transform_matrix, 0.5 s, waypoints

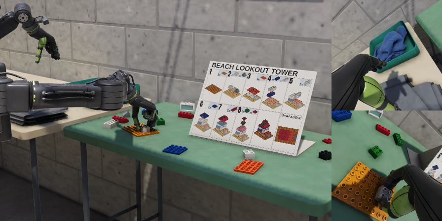R 633 -44 26, 2 0 -100, 100 -7 2, 25, tips 15 27 124, 24 67 125, 6 67 125, -11 43 56, -22 42 51. L 450 414 249, 0 0 -100, -92 -39 0, 96, tips 15 12 123, 21 -106 124, 4 -106 125, -13 -107 122, -28 -104 102. Base. Camera -357 -1574 564, 56 79 -25, 81 -58 -1
right matrix: 0.068 0.997 0.020 0.633 0.998 -0.068 0.004 -0.044 0.005 0.020 -1.000 0.026; gripper: 0.025; thumb: 0.015 0.027 0.124; index: 0.024 0.067 0.125; middle: 0.006 0.067 0.125; ring: -0.011 0.043 0.056; little: -0.022 0.042 0.051
left matrix: 0.391 -0.920 0.003 0.450 -0.920 -0.391 0.002 0.414 0.000 -0.003 -1.000 0.249; gripper: 0.096; thumb: 0.015 0.012 0.123; index: 0.021 -0.106 0.124; middle: 0.004 -0.106 0.125; ring: -0.013 -0.107 0.122; little: -0.028 -0.104 0.102
base: 0.000 0.000 0.000

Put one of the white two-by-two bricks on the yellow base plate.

right matrix: 0.068 0.998 0.010 0.629 0.998 -0.068 0.001 -0.046 0.002 0.010 -1.000 0.010; gripper: 0.010; thumb: 0.019 0.060 0.110; index: 0.021 0.048 0.119; middle: 0.005 0.050 0.118; little: -0.021 0.042 0.051
left matrix: 0.391 -0.920 0.002 0.450 -0.920 -0.391 0.002 0.414 -0.001 -0.003 -1.000 0.250
